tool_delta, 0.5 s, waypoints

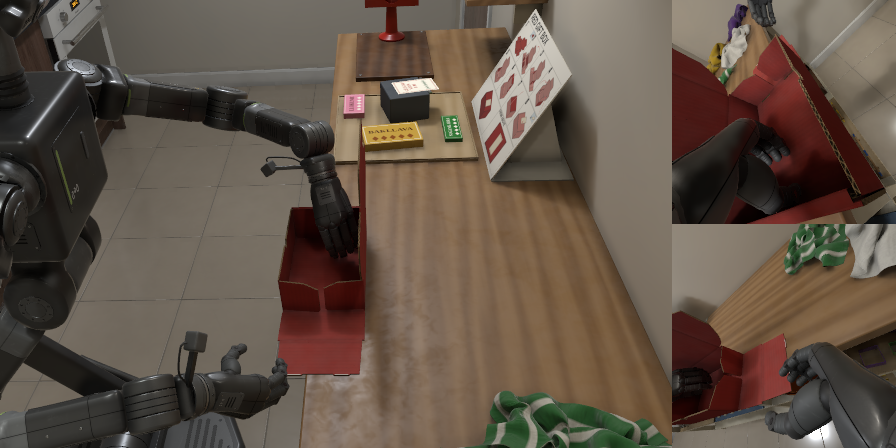R -169 817 778, 11 32 94, 89 40 -24, 49, tips 15 15 125, 21 79 125, 4 79 126, -12 80 122, -27 81 109. L -48 865 1138, 21 97 8, -11 -6 99, 38, tips 15 -19 124, 21 -73 125, 3 -73 126, -12 -74 122, -28 -76 109. Base. Camera 1746, -3 58 81, 100 5 0

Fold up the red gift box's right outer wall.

R444522531496519500501t500501500i500500500m500500500r500500500l500500500 L505500514498501501513t500500501i502475500m500500500r500500500l500500500 B500500500
